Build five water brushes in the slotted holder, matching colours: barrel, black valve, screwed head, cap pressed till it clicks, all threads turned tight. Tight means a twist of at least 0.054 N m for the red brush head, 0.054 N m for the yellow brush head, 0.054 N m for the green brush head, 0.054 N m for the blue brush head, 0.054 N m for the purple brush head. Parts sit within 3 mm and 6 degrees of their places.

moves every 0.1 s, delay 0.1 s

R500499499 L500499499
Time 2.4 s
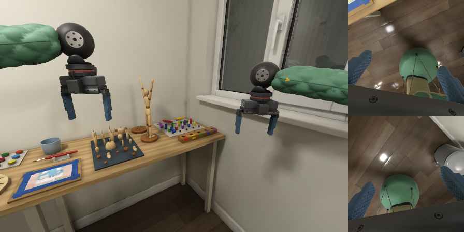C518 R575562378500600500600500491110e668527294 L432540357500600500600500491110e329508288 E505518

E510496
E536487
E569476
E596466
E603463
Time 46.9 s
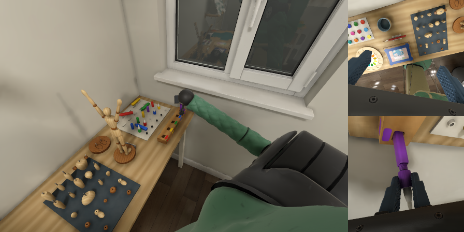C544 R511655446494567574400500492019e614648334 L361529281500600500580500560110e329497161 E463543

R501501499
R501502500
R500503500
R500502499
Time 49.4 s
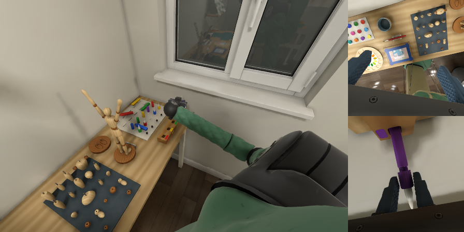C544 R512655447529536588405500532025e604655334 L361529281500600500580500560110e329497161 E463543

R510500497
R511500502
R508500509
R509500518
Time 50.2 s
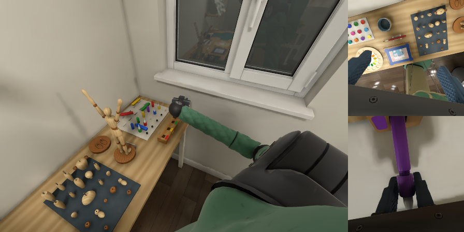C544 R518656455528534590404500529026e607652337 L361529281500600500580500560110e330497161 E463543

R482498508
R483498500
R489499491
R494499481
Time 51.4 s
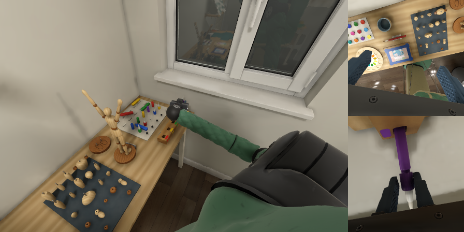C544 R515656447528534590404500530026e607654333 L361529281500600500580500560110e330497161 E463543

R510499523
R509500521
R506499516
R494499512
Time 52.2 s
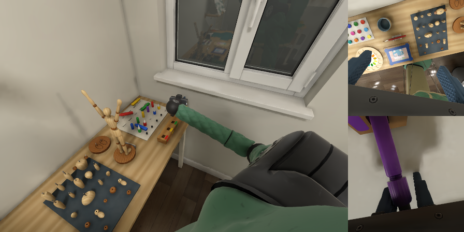C544 R512657457528534590405500530026e601654338 L361529281500600500580500560110e330497161 E463543

R493499475
R493499477
R496498482
R507499486
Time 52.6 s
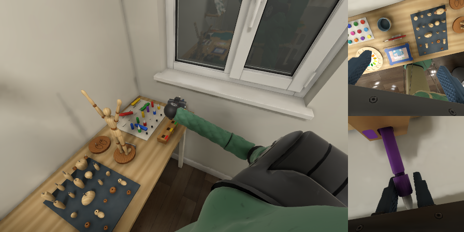C544 R510657449528534590405500530026e602656335 L361529281500600500580500560110e329497161 E463543

R518499490
R519499499
R512499508
R509499518
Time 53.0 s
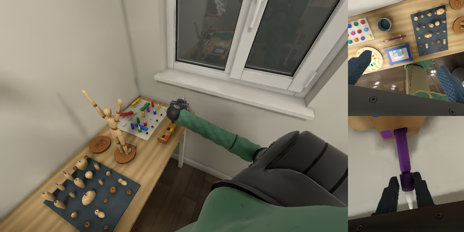C544 R515657447528534590404500529026e608654334 L361529281500600500580500560110e330497161 E463543

R509500523e493499508
R509499522
R506500516
R494499512
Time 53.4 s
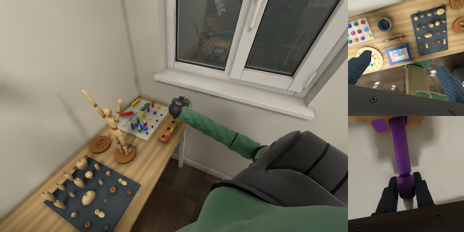C544 R518657455528534590405500530026e607652336 L361529281500600500580500560110e330497161 E463543

R483498508
R483498500
R489499491
R493499481
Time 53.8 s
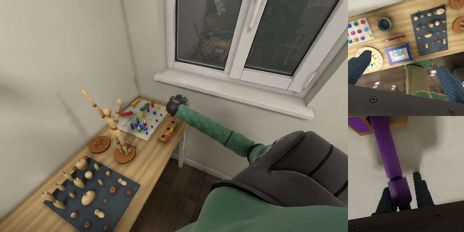C544 R512657457528534590405500530026e601654338 L361529281500600500580500560110e330497161 E463543

R493499475
R493499477
R495499482
R507499486
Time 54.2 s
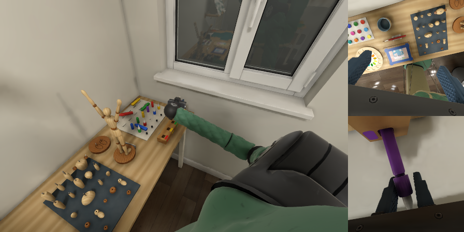C544 R510657449528534590405500530026e602656335 L361529281500600500580500560110e329497161 E463543

R518499489
R519499498
R512499509
R509499518
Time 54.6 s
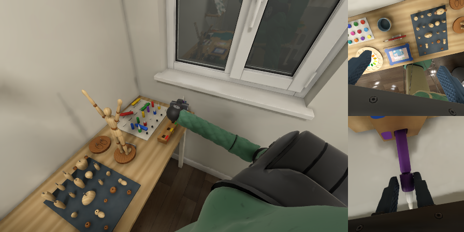C544 R515657447528534590404500529026e607654333 L361529281500600500580500560110e330497161 E463543

R510499523
R509499522
R506500516
R494499512
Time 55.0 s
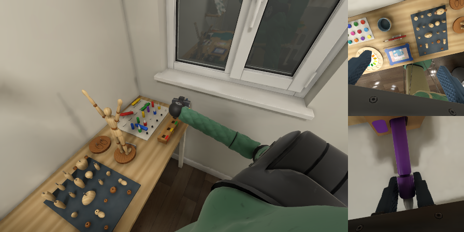C544 R518657455528534590405500530026e607652336 L361529281500600500580500560110e330497161 E463543

R483498508
R482499500
R489499491e488508499
R494499481e495508493
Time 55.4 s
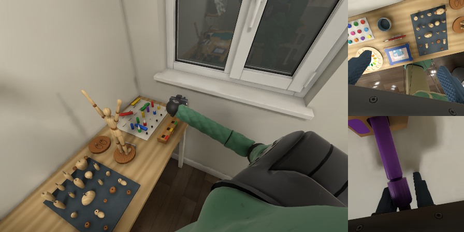C544 R512657457528534590405500530026e601654338 L361529281500600500580500560110e330497161 E463543

R493498475
R493499477
R493499483
R496499490
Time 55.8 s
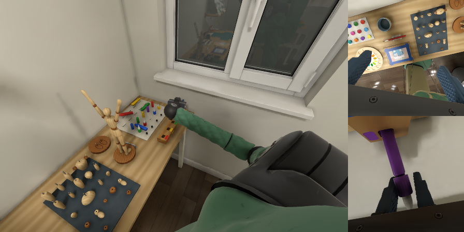C544 R510657449528534590405500530026e601656335 L361529281500600500580500560110e329497161 E463543

hold
hold
hold
R510499495
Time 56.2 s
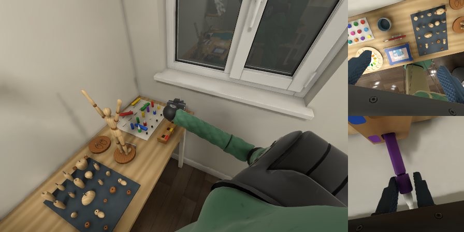C544 R509657448529534590405501530026e601656335 L361529281500600500580500560110e329497161 E463543

R519499493
R519498498
R512498508
R509499518
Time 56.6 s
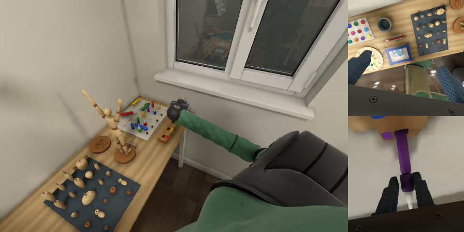C544 R515657448528534590404500530026e607654333 L361529281500600500580500560110e330497161 E463543

R510499523
R509499522
R506499517
R494499512
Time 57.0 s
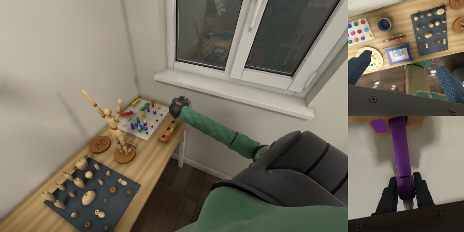C544 R518657456528534590405500530026e607652336 L361529281500600500580500560110e330497161 E463543

R483498508
R483498500
R489498491
R493499481
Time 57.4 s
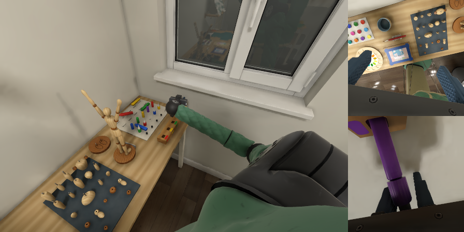C544 R512657457528534590405500530026e601654338 L361529281500600500580500560110e330497161 E463543

R492499475
R493499477
R495498482500499500500
R501498489500495500500
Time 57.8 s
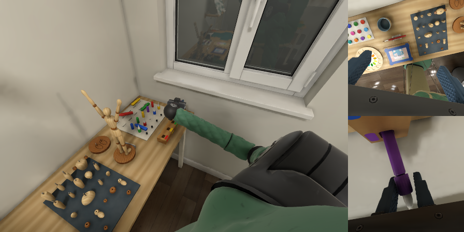C544 R510657449528534590404500529026e602655336 L361529281500600500580500560110e329497161 E463543

R507497492500490500500e524490494
R507498496500484500500
R504498498500478500500
R501498500500476501500
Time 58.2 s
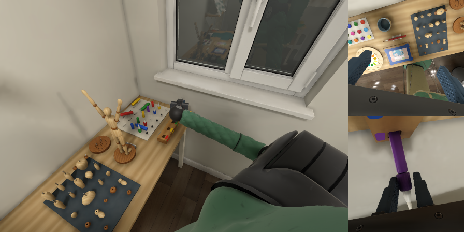C544 R512657447509534594400501509025e617647333 L361529281500600500580500560110e330497161 E463543

R500498499500476501500
R499499499500480500500
R499499499500485500492
R499499499500492500500
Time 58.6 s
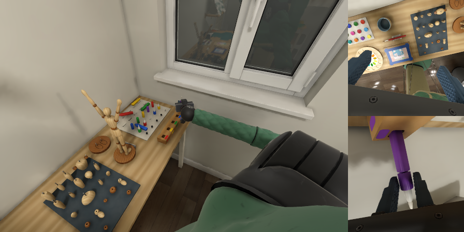C544 R510657447482534592402500481025e631633335 L361529282500600500580500560110e329497161 E463543

R500498499500497500500
hold
R500498499500501500500
R501499499500506500500
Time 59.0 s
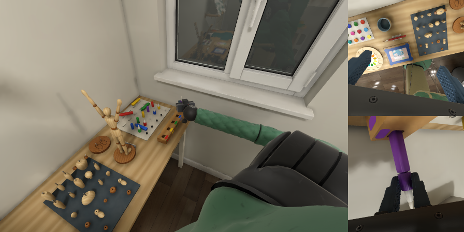C544 R511657447480534592402500478020e632631335 L361529282500600500580500560110e329497161 E463543

R502499499500512500500
R502499499500520500500
R502499500500526500500e447550496
R502499499500530500500
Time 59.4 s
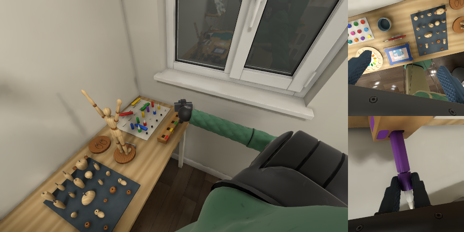C544 R511657447503534594400500503020e619645334 L361529282500600500580500560110e329497162 E463543

R502499499500530500500
R502499498500531500500
R503499498500530500500
R503499498500530500500
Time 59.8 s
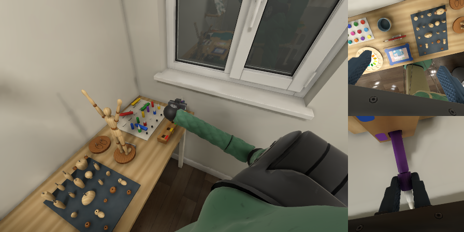C544 R512657447541534584410500544020e596659335 L361529281500600500580500560110e330497161 E463543

R503499498500529500500
R501499498500524500500e441518503
R501499498500518500500e449518495
R501499498500510500500
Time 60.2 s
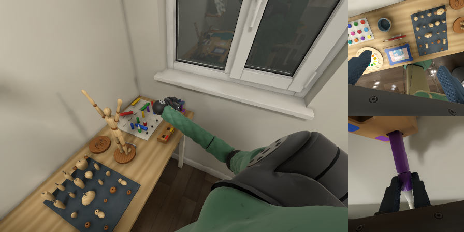C544 R513657446567534566430500571020e574667335 L361529281500600500580500560110e330497161 E463543

hold
hold
hold
hold
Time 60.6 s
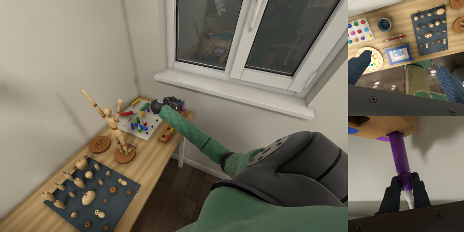C544 R513657446569534564432500573020e572667335 L362529281500600500580500560110e330497161 E463543

hold
R502499500
hold
R502499500
hold
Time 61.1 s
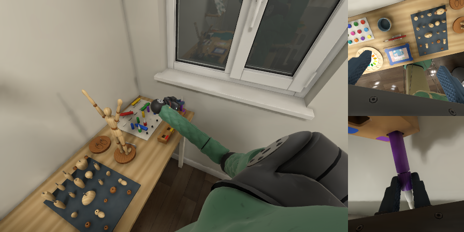C544 R513657446569534564432500573020e572667335 L362529281500600500580500560110e330497161 E463543

hold
R501499500500500500513
hold
hold
hold
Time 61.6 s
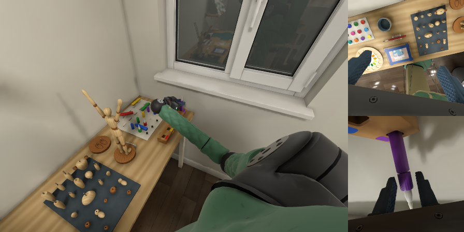C544 R513657446569534564432500573033e572667335 L361529281500600500580500560110e330497161 E463543

R499498498e491503498
R495496494e485507494
R486493490e474511489
R476488487499498501500e460516484
R463483492495494502500e440518480
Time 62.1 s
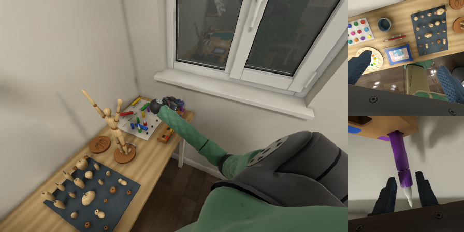C544 R509656444569535564432500573033e563672330 L361529281500600500580500560110e330497161 E463543

R452480501491489503500e436511490
R444482509489485504500e446499506
R440489511487481505500
R438499509485477506500
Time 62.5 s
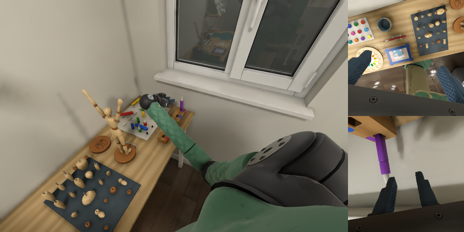C544 R489649445556546569421506560033e542674330 L362529281500600500580500560110e331497161 E463543

R439507505485474507500
R443516501485472507500
R449525497487471507500e497498503
R459532494489473507500e509500500
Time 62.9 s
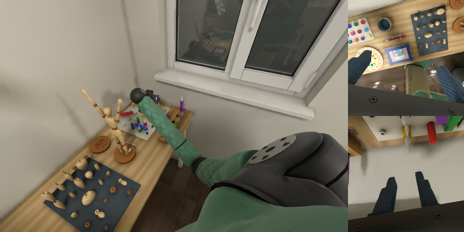C544 R464653446525565572404508526033e536672331 L362529281500600500580500560110e331497161 E463543

R474538491491477506500e516504494
R486536491493482505500e516506490
R494527492496487504500
R498514496498493503500
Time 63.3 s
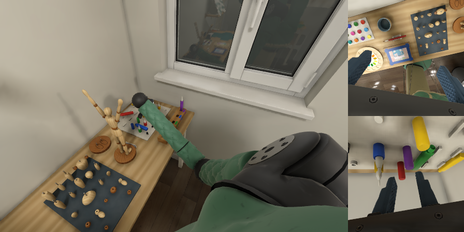C544 R453667443499574568400502496033e542674328 L362529281500600500580500560110e330497161 E463543

R500507497499497501500
hold
hold
hold
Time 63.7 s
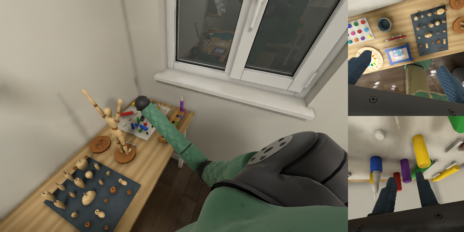C544 R453670442495574567400501492033e544675328 L362529281500600500580500560110e330497161 E463543

R501502503
R501506506
R500511511
R500515514
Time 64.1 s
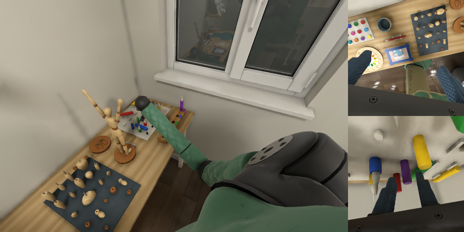C544 R452672444495574567400501492033e543674328 L362529281500600500580500560110e330497161 E463543

R500513513
R501509508
R501504504
R501502502
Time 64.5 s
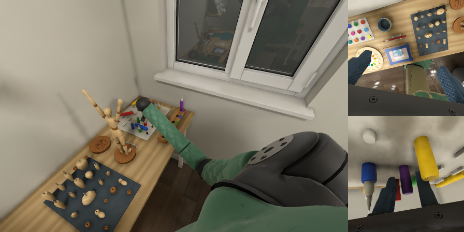C544 R452677449495574567400501492033e543673330 L362529281500600500580500560110e330497161 E463543

hold
hold
R501499500500500500468
hold
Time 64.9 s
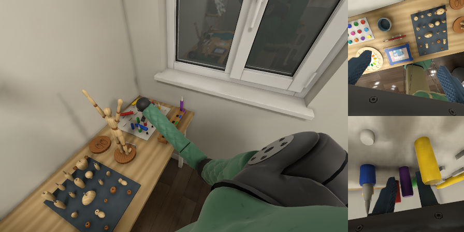C544 R452677449495574567400501492033e543673330 L362529281500600500580500560110e330497161 E463543

hold
hold
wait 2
R502492500e493499501
R502484501
